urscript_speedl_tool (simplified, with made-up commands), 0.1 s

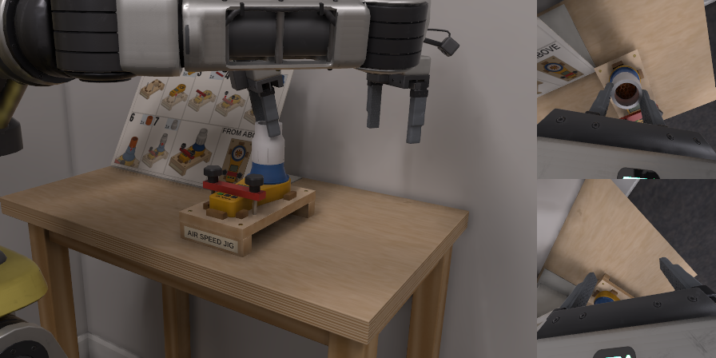R 209 186 895, 0 100 0, 35 0 -94, 110. L 2 197 946, 20 98 8, 35 0 -94, 46. Base. Camera 369, 0 30 95, 100 -1 0

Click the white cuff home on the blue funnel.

right: speedl(in_tool([0.000, 0.000, 0.000, 0.00, 0.00, 0.00]), a=5)
right: rq_move(0)
left: speedl(in_tool([0.000, 0.000, 0.000, 0.00, 0.00, 0.00]), a=5)
left: rq_move(97)
set_base([0.000, 0.000, 0.00])
